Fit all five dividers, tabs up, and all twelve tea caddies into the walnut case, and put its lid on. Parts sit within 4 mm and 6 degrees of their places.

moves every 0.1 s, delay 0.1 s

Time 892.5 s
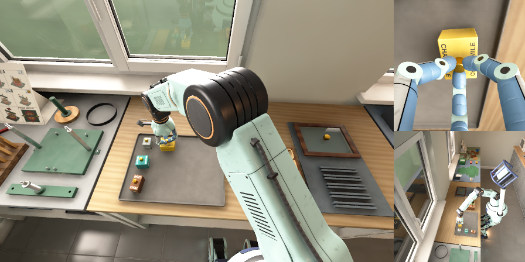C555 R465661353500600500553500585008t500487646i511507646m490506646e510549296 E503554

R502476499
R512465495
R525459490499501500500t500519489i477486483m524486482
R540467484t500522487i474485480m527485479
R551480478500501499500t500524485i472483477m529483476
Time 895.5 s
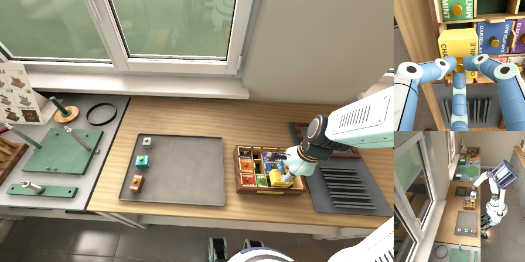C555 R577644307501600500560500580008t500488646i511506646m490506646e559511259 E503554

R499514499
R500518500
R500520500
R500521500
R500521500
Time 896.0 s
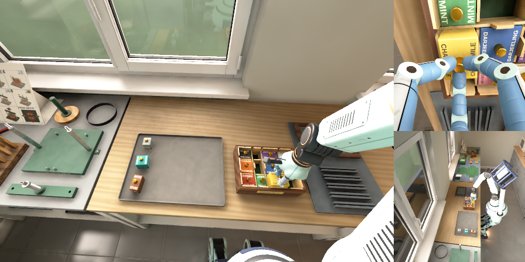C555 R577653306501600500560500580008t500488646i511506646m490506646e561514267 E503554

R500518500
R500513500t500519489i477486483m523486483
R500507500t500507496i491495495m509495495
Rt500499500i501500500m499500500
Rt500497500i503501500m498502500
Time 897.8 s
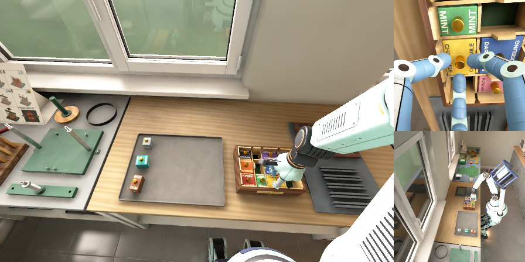C555 R572654306500600500557500582025t500478647i517510646m482510646e560514268 E503554

R438497501500483500500
R439500500500481501500
R438500500500479501500
R437500500500479501500
R436501500500478501500
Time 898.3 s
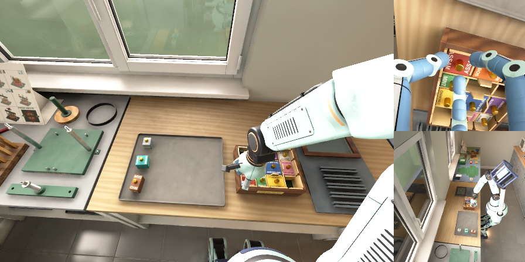C555 R540651306502600500527500596029t500477647i520512647m480511646e549513265 E503554

R437501500500477502500
R438500500500477502500
R437501500499477501500
R436501500499476501500
R436501501500476501500
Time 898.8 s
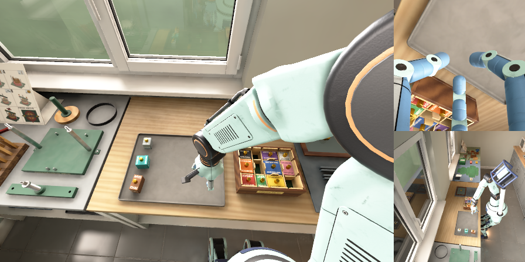C555 R506651306501600500485500599029t500477647i519512647m480511646e535516269 E503554

R438501501500478501500
R438500500500478502500
R437500500500479502500
R438501500500480501500
R438501500500481501500
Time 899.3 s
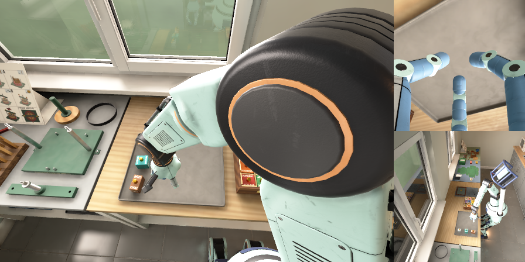C555 R471651306501600500445500584029t500477647i519512647m480511646e518523272 E503554

R440502500500484501500
R446505500500486501500
R461509500500490501500
R477511500500495501500
R490507501
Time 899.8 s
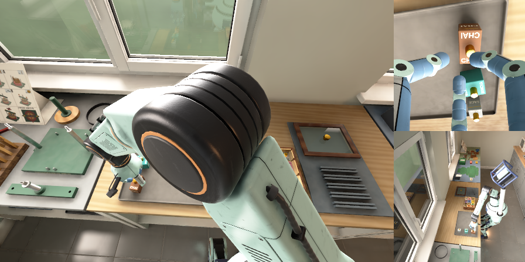C555 R442653306501600500424500565029t500477647i519512647m480511646e500535274 E503554

hold
hold
R500500500500500500500
R500500500
R500503499
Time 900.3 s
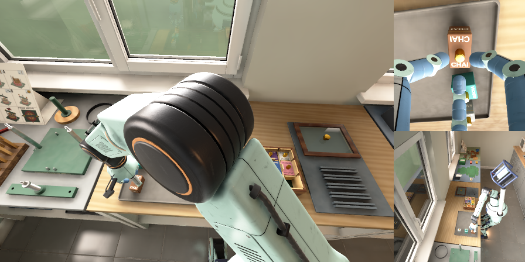C555 R439655306500600500423500564029t500477647i519512647m480511646e498537274 E503554

R499509499500499500500
R498513499t500505500i495497500m504498500
R499513500
R500509500t500505500i495497500
Rt500505500i495497500m504498500
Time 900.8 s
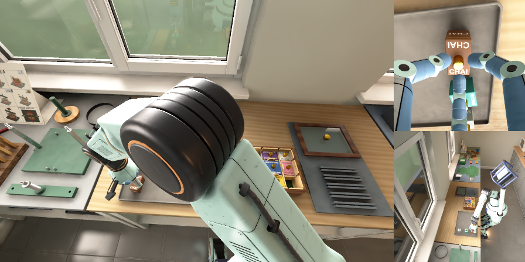C555 R439660306500600500422500563023t500481647i516510647m483510646e496540275 E503554

R500501500t500505500i495497500m504498500
Rt500505500i495497499m504498500
Rt500505500i495497499m504498500
Rt500501499i498498499m501499499
Rt500511494i486491491m513492492
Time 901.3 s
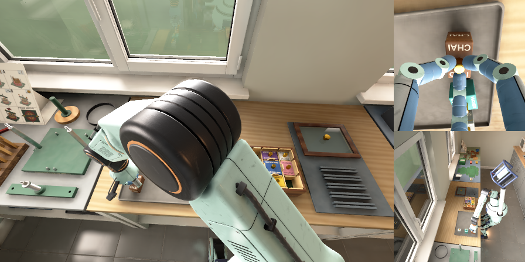C555 R438661306500600500422500563012t500487648i511507647m487508647e496540276 E503554

R500494500t500521487i474485480m525485482
R501483500t500527482i468481472m531482474
R508470501t500526483i469482473m530482475
R521459503500499500500i470482474
R537462505
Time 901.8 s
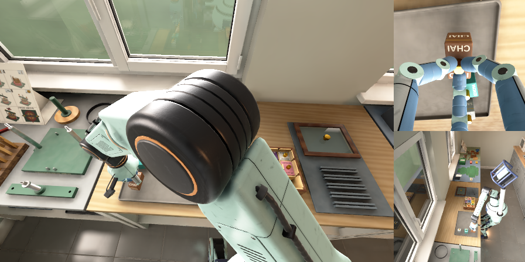C555 R441652306500600500422500563008t500488646i509506646m488507645e500536274 E503554

R553474507500499500500
R561487508500498499500
R564495508
R564499508500499499500
R564500508500498499500
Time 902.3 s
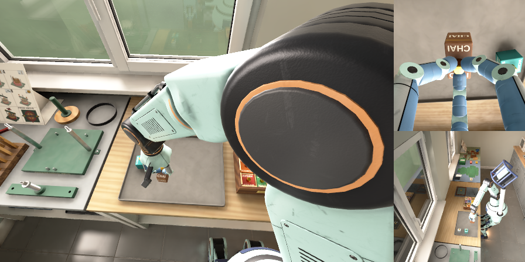C555 R471642310499600501421499561008t500488646i509506646m488507645e520521270 E503554

R565500508500498499500
R564500508
R563500509500498499500
R563500509
R564500508500498499500
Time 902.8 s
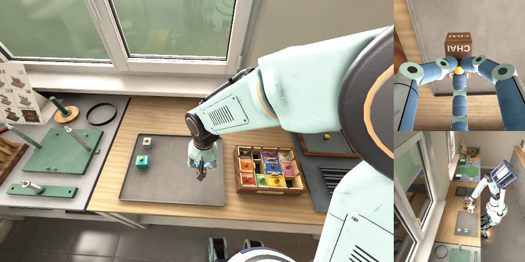C555 R507642315499600501418499558008t500488646i509506646m488507645e538514267 E503554

R564501508
R565501509500499499500
R564500510500498499500
R564500509
R563500509
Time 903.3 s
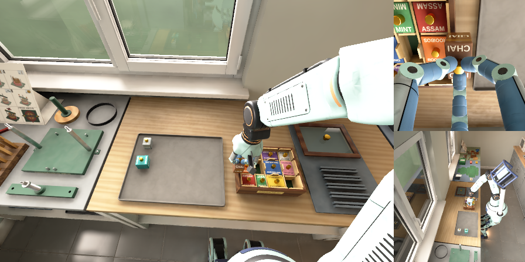C555 R542642319499600500417499555008t500488646i509506646m488507645e549512264 E503554

R553502508500499498500
R538505506
R521504504
hold
hold
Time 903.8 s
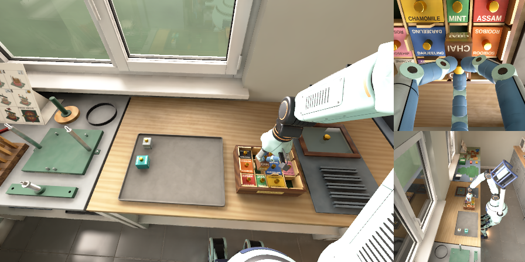C555 R563643322500600500416500555008t500488646i509506646m488507645e556513267 E503554

R500500500
hold
R500502500
R499503499500502500500
R499507498
R500512499
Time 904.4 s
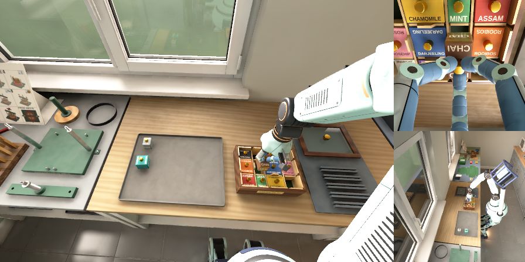C555 R563644322501600500417500555008t500488646i509506646m488507645e556514268 E503554

R500516500
R500519501i471483475m529481475
R500521500
R500522500
R500519500
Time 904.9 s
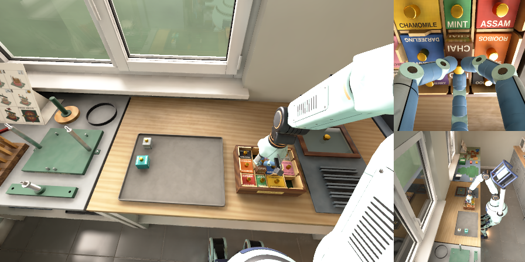C555 R563653322500600500417500556008t500488646i509506646m488507645e557518275 E503554

R500515500
R500510500t500513493i484490490m516489490
R500504499t500501500i499500500m501500500
Rt500498500i502501500m498501500
Rt500496500i503502500m497502500
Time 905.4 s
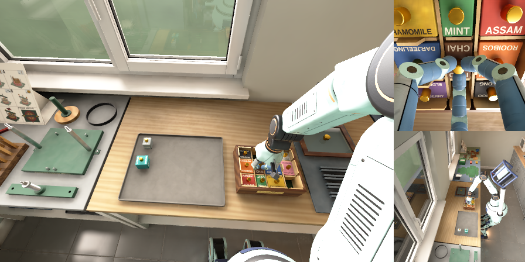C555 R563660322500600500417500556009t500487646i509506646m487507646e558521281 E503554

R499501500
Rt500497500i503502500
Rt500497500i504503501
Ri505504502
Rt500497501
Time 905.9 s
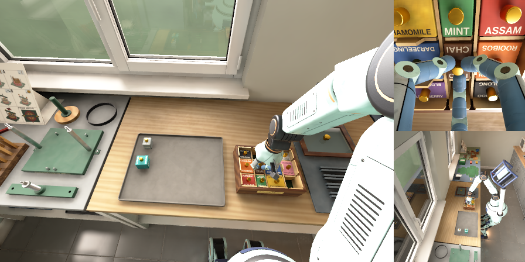C555 R563660322500600500417500556013t500485645i510505644m484509646e558521281 E503554

Rt500496501i506505502
Rt500496502i506505503
Ri507506503
Rt500495502i507506504m501499500
R500495500i508506504
R498484500i508507504
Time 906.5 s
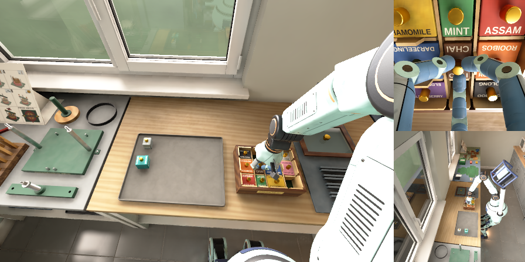C555 R563660322500600500417500556014t500485645i510506644m484509646e558521281 E503554

R485479501500497499500t500490502i514511503m496502500
R464481502500491500500t500495500i506503500m496503500
R448487503500487500500t500498500i502499499
R441495504500484500500i498497499m498502501
R439499505500481501500
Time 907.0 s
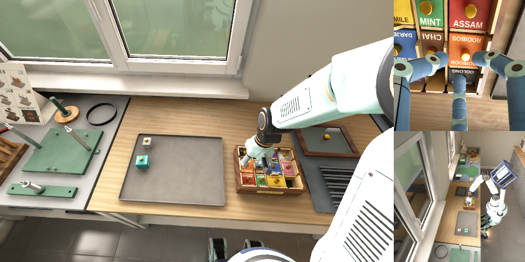C555 R549652323501600501411501546031t500476647i522513647m482511646e552517274 E503554

R438500505499480501500
R439501504499480501500m499500500
R439501505500478501500
R438500504500477501500
R439500504500478501500
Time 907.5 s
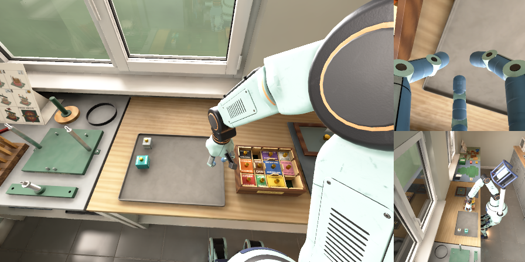C555 R516651325501600500400501510030t500477647i520512647m480512647e538520277 E503554

R439501505500478501500
R439501505500478501500
R439500504500478501500
R438500504500478501500
R440500505499480501500
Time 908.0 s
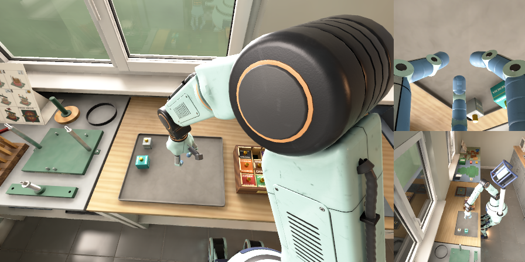C555 R481651327501600501405501467030t500477647i520512647m480512647e522527281 E503554

R440500505499481501500
R441502504500483501500
R442504504500484501500
R453507503500488501500
R470510502501494501500
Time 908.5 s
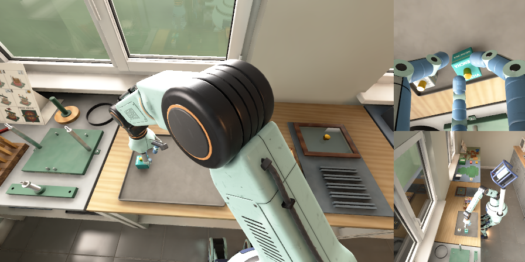C555 R448652329501600500423500437030t500477647i520512647m480512647e504541284 E503554

R485509501501497501500
R495504501
hold
hold
hold
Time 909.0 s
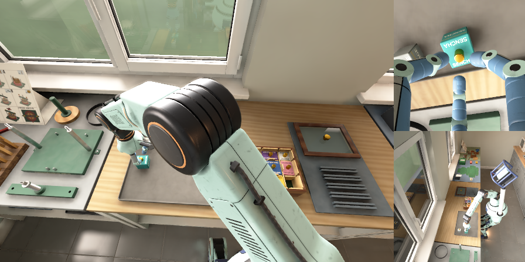C555 R440655330500600500427500432030t500477647i520512647m480512647e498546285 E503554

R501506500
R501512499t500506500i495497500m505497500
R501514499
R500512500t500506500i495497500m505497500
R500508500t500506500i495497500m505497500
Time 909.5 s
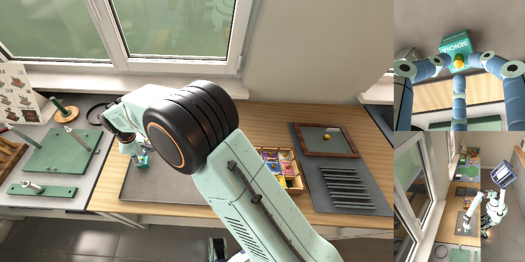C555 R440659330500600500427500432023t500481647i517510647m483510647e498548286 E503554

Rt500506500i495497500m505497500
Rt500506500i495497500m505497500
Rt500501499i494497499m501499499
Rt500507496i492495495m509495495
Rt500517490i480488486m521488486
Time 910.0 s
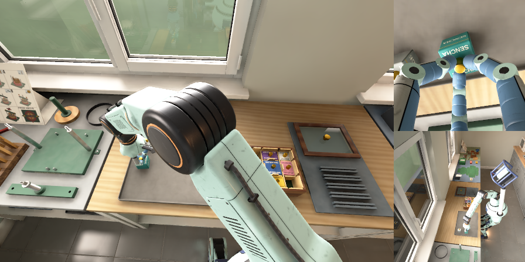C555 R440661330500600500427500432012t500487648i512507648m487507648e497549286 E503554

R500498500t500521488i476486482m526486482
R501488500
R503476500t500519489m524486483
R514464497500505500500
R528458495500511500500t500520488i475486481m525485481
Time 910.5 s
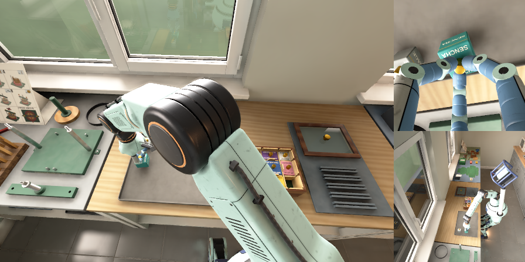C555 R441656330500600500427500432008t500489646i511506647m489507646e499546285 E503554

R545468493500515500500t500522486i472484478m528483478
R557480491499517500500t500524484i470483474m531482474
R562491490499518499500t500526483i469482473m532481473
R564498490500519499500
R564500490500520499500t500525484
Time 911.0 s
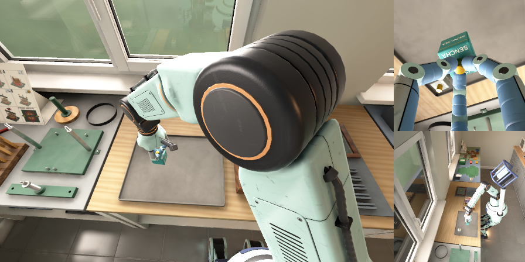C555 R466642326500600500411500455008t500489646i510506646m489507646e517527278 E503554

R564500489499521499500
R565500489499522499500
R564500490500522499500
R563500490500523499500
R562500490499523499500
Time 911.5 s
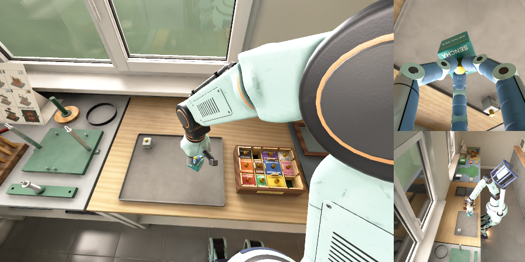C555 R501642320500600500400500494008t500489646i510506646m489507646e536516270 E503554

R563500490499523499500
R565500490500523499500
R565500490500522499500
R563500490500522499500
R564500490500522499500
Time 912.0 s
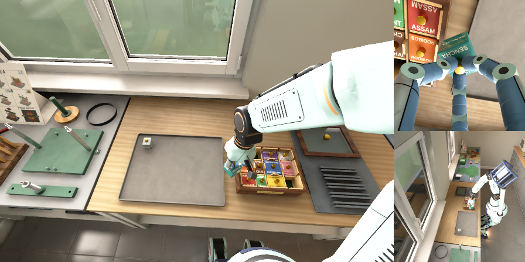C555 R536642314499600500407499536008t500489646i510506646m489507646e549511262 E503554

R563500491500520499500
R565499491499519499500
R565500491499518498500
R562501491500516498500
R559501491500515499500
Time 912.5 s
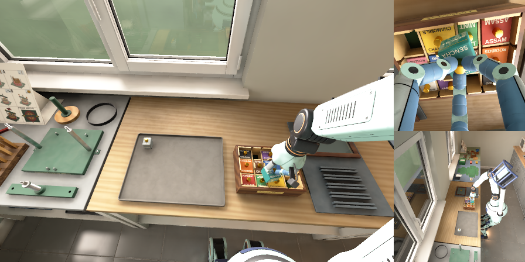C555 R571642309499600500427500568008t500489646i510506646m489507646e557510258 E503554

R546503494500510499500
R531505496499506499500
R515503499
hold
hold
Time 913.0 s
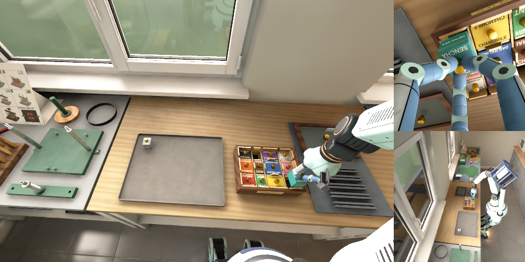C555 R592643305499600499440500580008t500489646i510506646m489507646e564512261 E503554

R500500500500500499500
hold
hold
R500502500501503500500
R500505499502505500500
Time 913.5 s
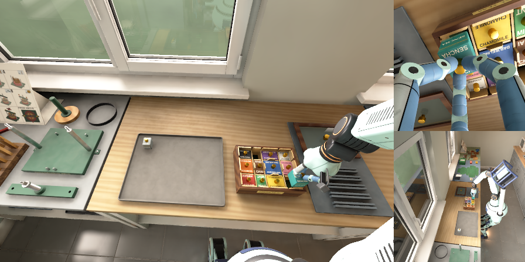C555 R592643306500600499440501580008t500489646i510506646m489507646e563512261 E503554

R500509499i469483473m531480472
R500514500
R500518500
R500520500
R500521500
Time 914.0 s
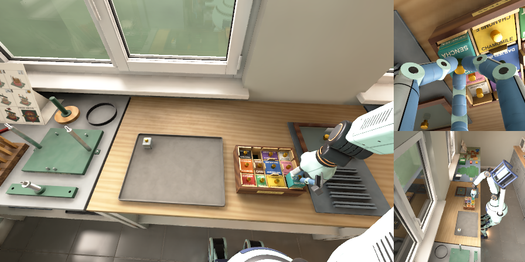C555 R592650305500600501443500583008t500489646i510506646m489506646e566514265 E503554

R500521500
R500518500
R500513500t500519489i475487482m525484481
R500507499t500507497i491495495m509494495
Rt500499500i501500500m499500500
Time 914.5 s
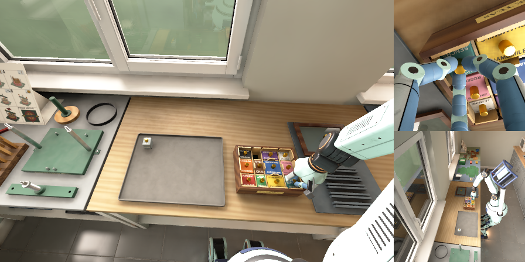C555 R592660305500600501443500582008t500489646i510506646m489506646e571519274 E503554

R500500500t500497500i502501500m498501500
Rt500496500i503502500m497502500
hold
hold
Rt500499500i501501500
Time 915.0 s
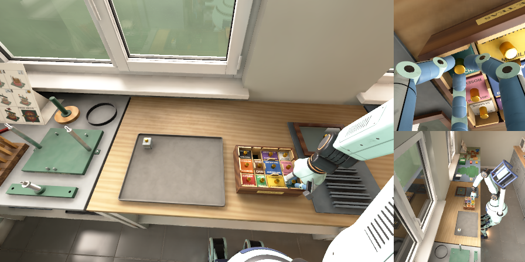C555 R592661305500600501443499582017t500484646i514508647m485509647e571519274 E503554

Rt500498500
hold
Rt500498500
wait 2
R498488500
R492478502500499500500t500493501i505502500m496502500
R473478508500494500500
R454485515500489500500m496502500
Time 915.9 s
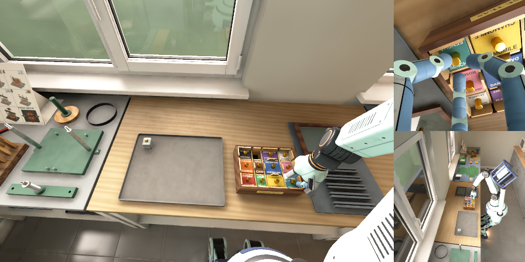C555 R589655306501600501442499581023t500479646i517510646m483510647e568516270 E503554

R444492519500486500500t500499500i502501500
R440497521500484501500i501501500
R439500521500482501500
R439501520500481501500
R439501519500481501500
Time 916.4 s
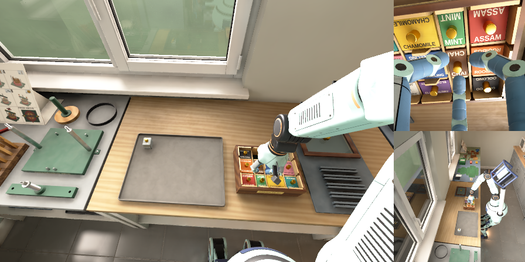C555 R558651316501600501421500561030t500477647i520511647m480511647e556515269 E503554

R438500520500480501500
R438500521500479501500
R438501521500478501500
R438501520500478501500
R438501520500478501500
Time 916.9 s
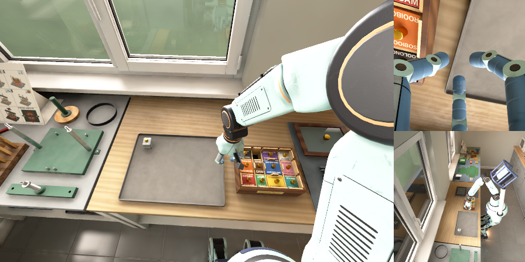C555 R525651327501600501404501526030t500477647i520511647m480511647e543519276 E503554

R437501521499478501500
R439501521499479501500
R439501520500479501500
R440500519500479501500
R439500520500480501500
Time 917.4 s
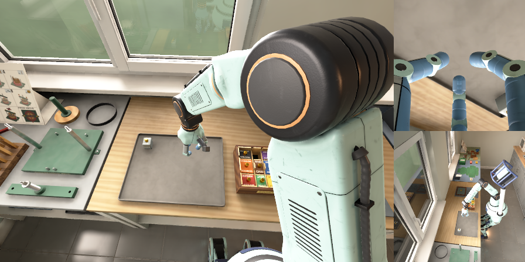C555 R490651338501600500401501485030t500477647i520512647m480511647e527528285 E503554

R439501520500481501500
R439501520500481501500
R439501520501483501500
R441502520501485501500
R446504518500487501500
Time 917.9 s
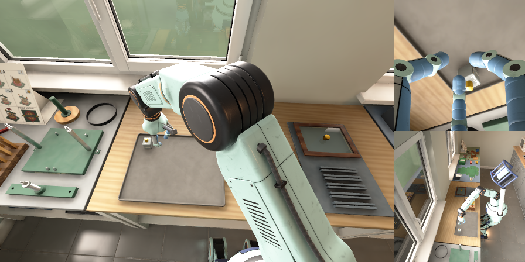C555 R457651349501600500412501452030t500477647i520512647m480511647e509544292 E503554

R461509514500491501500
R476511509501495501500
R490507504
R497502501
R500500500
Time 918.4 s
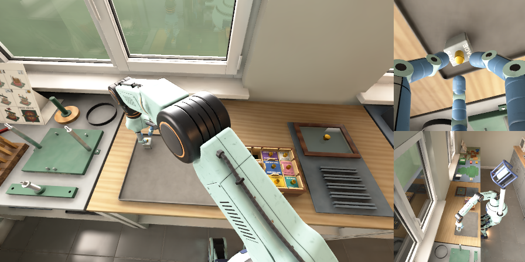C555 R442655354500600500418500442030t500477647i520512647m480511647e498561295 E503554

hold
R500501500
R500506500
R500512500t500505500i496497500m505498500
R500514500
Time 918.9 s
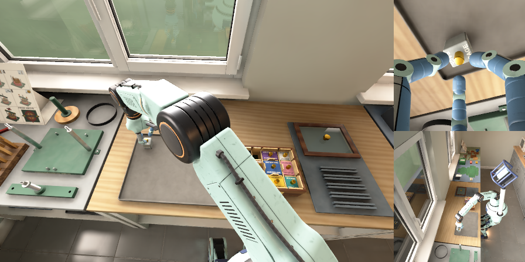C555 R441657354500600500418500442029t500477647i520511647m480511647e498561296 E503554

R500512500t500505500i496497500m505497500
R500507500t500505500i495498500m505497500
Rt500505500i495498500m505497500
Rt500505500i495498500m505497500
Rt500505500i495497500m505497500
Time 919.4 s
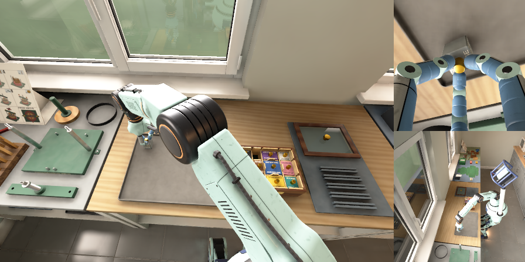C555 R441661354500600500418500442013t500485647i513508647m487508647e497564296 E503554

Rt500501499i499499499m502498498
Rt500511494i487492491m515491490
R500499500t500520487i475485481m526485480
R500489500t500527482i468482473m532481472
R502477499t500521487i475486481m526485480
